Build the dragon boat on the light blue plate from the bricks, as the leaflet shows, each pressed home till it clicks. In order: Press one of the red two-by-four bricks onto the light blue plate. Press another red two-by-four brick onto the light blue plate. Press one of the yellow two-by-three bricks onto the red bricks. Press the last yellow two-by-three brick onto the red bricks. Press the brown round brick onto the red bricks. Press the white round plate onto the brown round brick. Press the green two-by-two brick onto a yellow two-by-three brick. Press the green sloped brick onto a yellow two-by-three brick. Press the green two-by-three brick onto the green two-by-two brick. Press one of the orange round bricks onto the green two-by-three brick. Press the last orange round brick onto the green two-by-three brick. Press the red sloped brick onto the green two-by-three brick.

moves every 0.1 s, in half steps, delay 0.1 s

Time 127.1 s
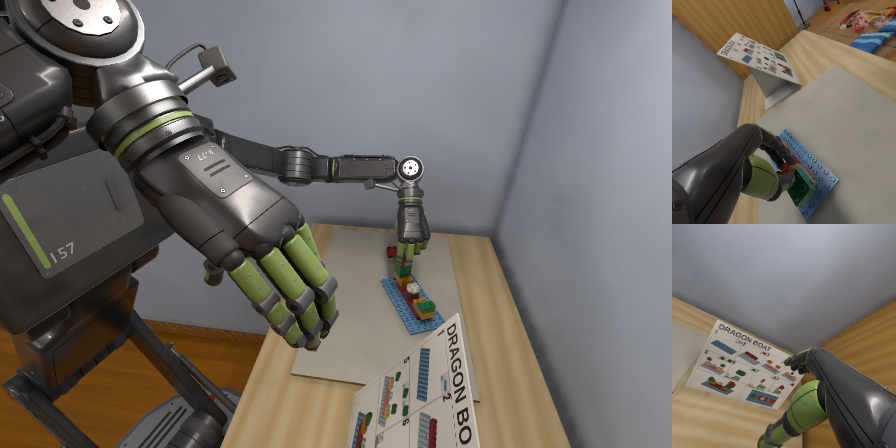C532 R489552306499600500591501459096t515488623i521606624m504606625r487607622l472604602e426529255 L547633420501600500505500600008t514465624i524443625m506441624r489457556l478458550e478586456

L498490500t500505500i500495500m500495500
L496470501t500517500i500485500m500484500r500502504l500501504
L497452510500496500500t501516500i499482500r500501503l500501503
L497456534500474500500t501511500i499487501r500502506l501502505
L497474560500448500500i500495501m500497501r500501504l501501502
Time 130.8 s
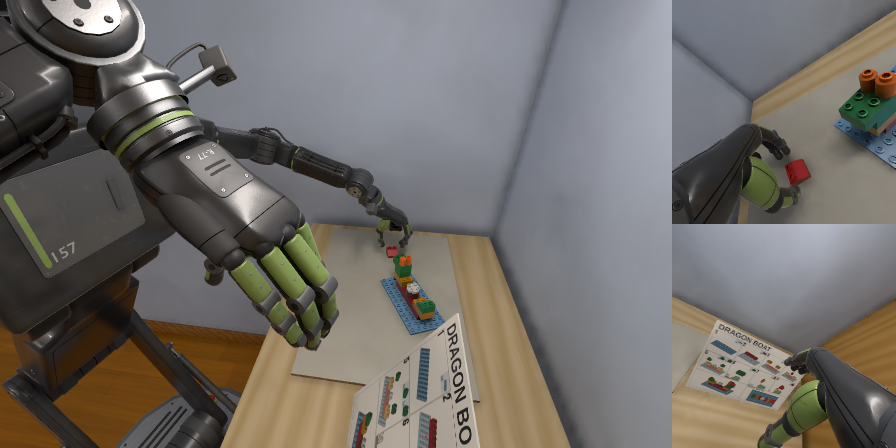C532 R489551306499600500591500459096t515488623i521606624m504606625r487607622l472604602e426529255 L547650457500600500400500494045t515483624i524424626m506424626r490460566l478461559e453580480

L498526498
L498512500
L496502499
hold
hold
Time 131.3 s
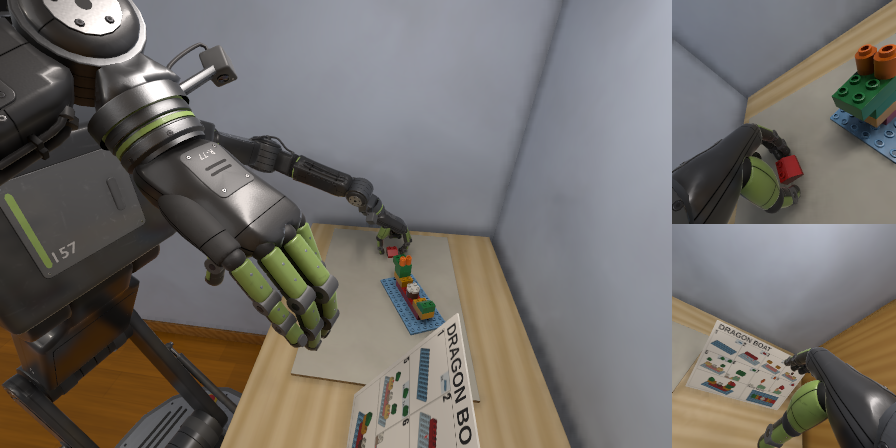C532 R489551306499600500591501459096t515488623i521606624m504606625r487607622l472604602e426529255 L547655457500600500400500494045t515483624i524424626m506424626r490460566l478461559e453584477

Lt500495500i500506500m500506500
hold
Lt500495500i500506500m500506500
Lt500496500i500506500m500506500
Lt500496500i500506500m500506500
Lt500496500i500506500m500506500
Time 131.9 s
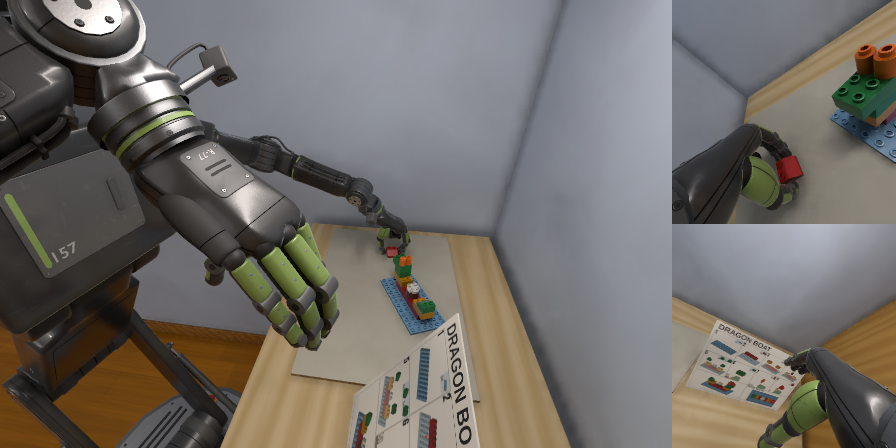C532 R489551306499600500591501459096t515488623i521606624m504606625r487607622l472604602e426529255 L547655457500600500400500494031t515478624i524432626m506431626r490460566l478461559e453584477

Lt500496499i500503499m500503499
Lt501485497i499507498m500506497r500499498l501500498
Lt502476493i498511496m499510495r500500497
Lt503473492i498512496m499512495l501500497
L498492498t503473492i498514496m499513495r500500497
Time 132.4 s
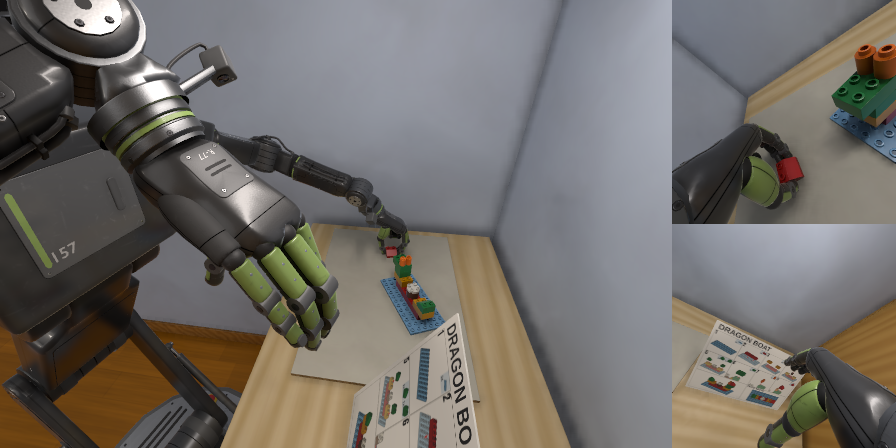C532 R489551306499600500591501459096t515488623i521606624m504606625r487607622l472604602e426529255 L547655457500600500400500494027t515476624i524435626m506434625r490460564l479461558e453584477

L498472498r500500497l501500498
L498444500r500500497l500500498
L498414502r500500497l500500498
L494394497502504500500
L485402480502530500500r500499497l500499498
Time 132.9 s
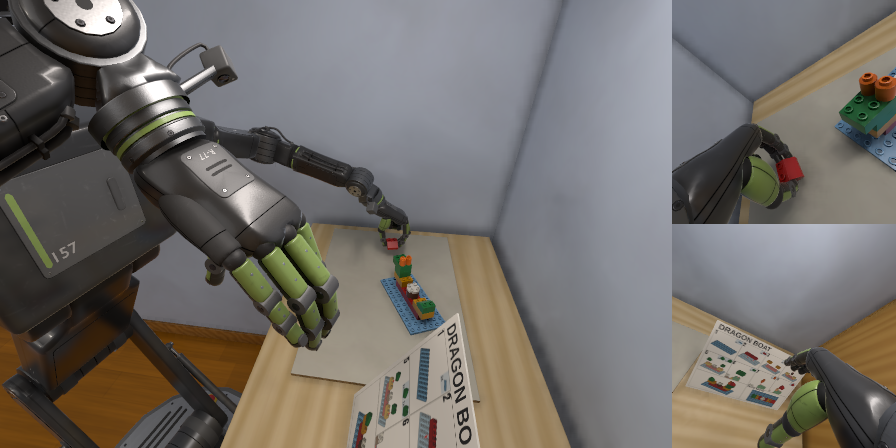C532 R489551306499600500591501459096t515488623i521606624m504606625r487607622l472604602e426529255 L547644457500600500400500494026t515476624i523435626m506435625r490460560l479461554e453577481

L476422460500558500500e487452518
L470456445498576500500
L467486439498584500500t502473491r500499499l500499498
L468502441500584500500
L470508445500582500500
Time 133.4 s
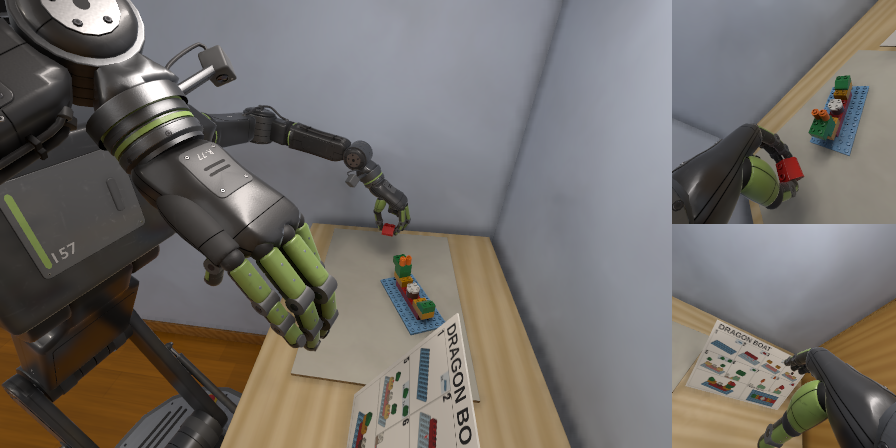C532 R489551306499600500591501459096t515488623i521606624m504606625r487607622l472604602e426529255 L541629446500600501411500545026t515476624i523435626m506435625r490459557l478459552e451566485

L471508449498580500500r500499499l500499500
L471508449498578500500
L471510447498580498500
L471510447498584500500
L470510445498586500500
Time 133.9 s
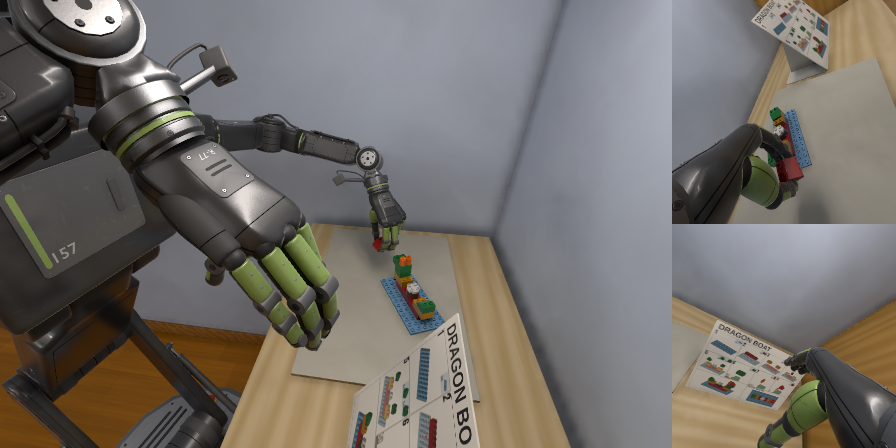C532 R489551306499600500591500459096t515488623i521606624m504606625r487607622l472604602e426529255 L534632433500600501465499594026t515475624i523435626m506434625r490458556l478458551e458573479

L470510443500584500500
L468510443500586500500
L466510442500586500500
L468518443500582500500
L470528445500578498500
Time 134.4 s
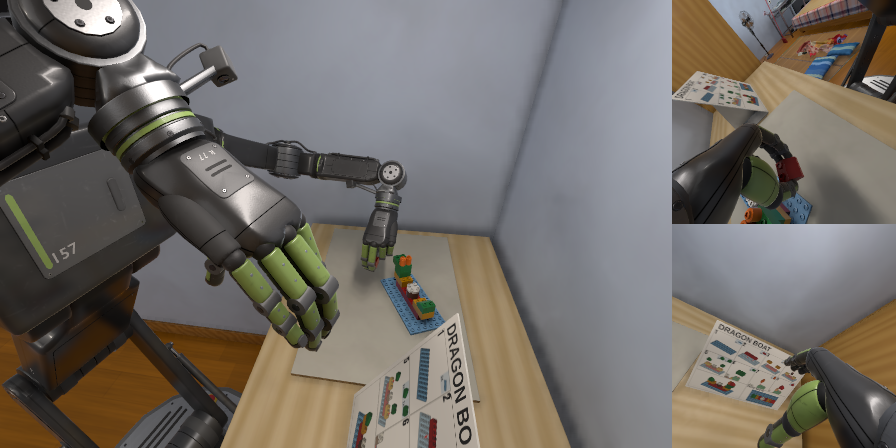C532 R489552306499600500591501459096t515488623i521606624m504606625r487607622l472604602e426529255 L526635418500600500543500590026t515475624i523435626m506434625r490458556l478458551e471586464

L474536456500568498500
L478546469502556500500
L486550482502538500500
L493546491500518500500
L496536497
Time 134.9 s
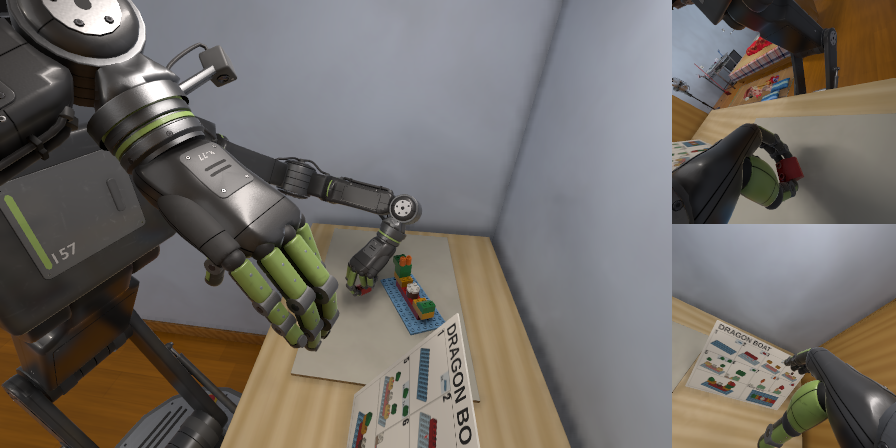C532 R489551306499600500591501459096t515488623i521606624m504606625r487607622l472604602e426529255 L521647408500600501586500552026t515475624i523435626m506434625r490458556l478458551e479592449

L496524499
L498514500
L498506500
hold
hold
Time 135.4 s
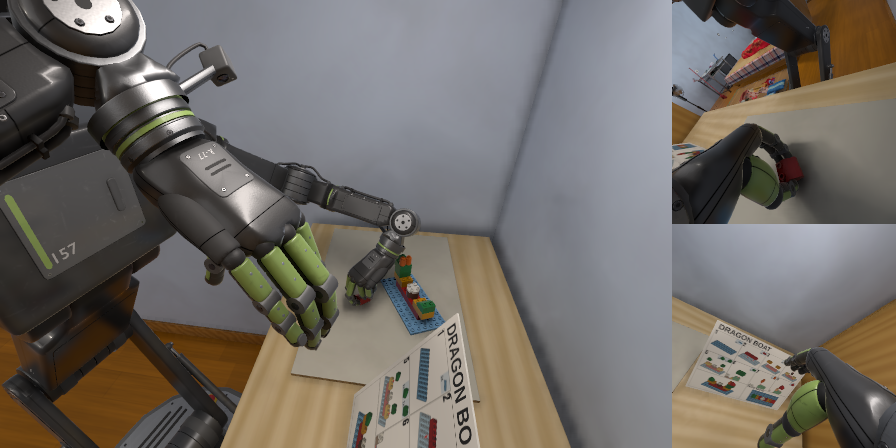C532 R489551306499600500591500459096t515488623i521606624m504606625r487607622l472604602e426529255 L521653407500600500587500550026t515475624i523435626m506434625r490458556l478458551e479594447

L498498500
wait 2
L496498497
L496502497
L498506500
L498508500
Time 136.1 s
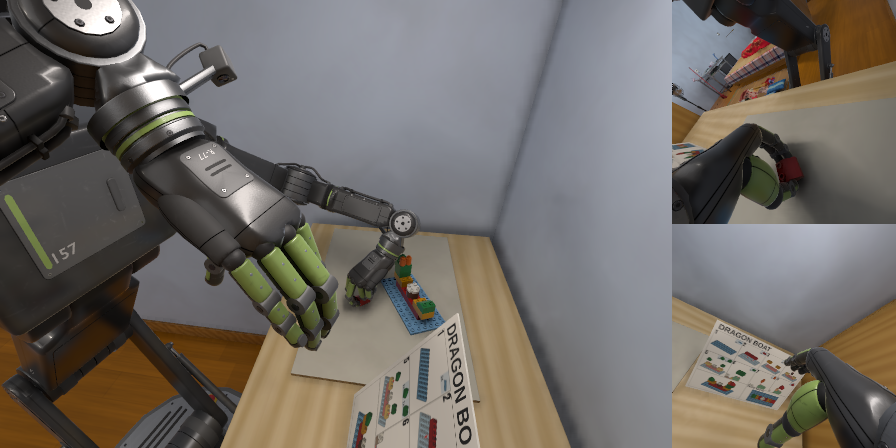C532 R489551306499600500591501459096t515488623i521606624m504606625r487607622l472604602e426529255 L521654407500600500587500550026t515475624i523435626m506434625r490458556l478458551e479594447

L498506500
L496506499
L498498500
Lm500512496r499499499
L498498500
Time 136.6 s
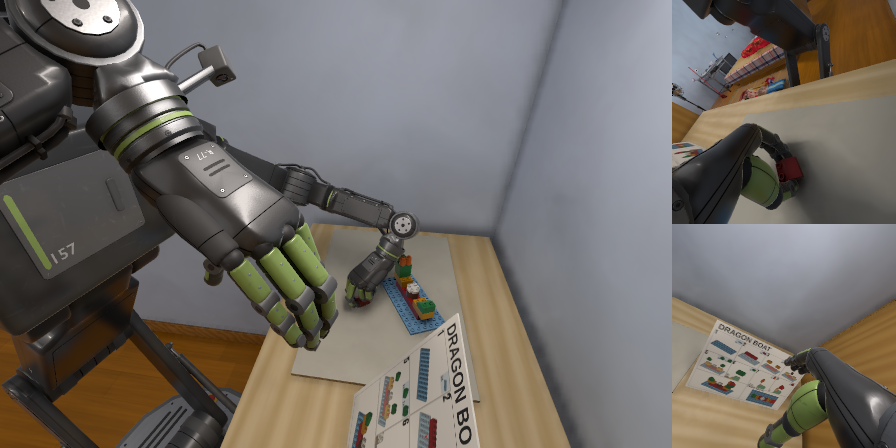C532 R489551306499600500591500459096t515488623i521606624m504606625r487607622l472604602e426529255 L521655407500600500587500550026t515475624i523435626m506434625r490458556l478458551e479595446

hold
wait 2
L496498499t501481495i499510497m500509497
Lt500495499i500503499m500503499
L498498498t500501500i500499500m500499500
Lt500503500i500496500m500497500
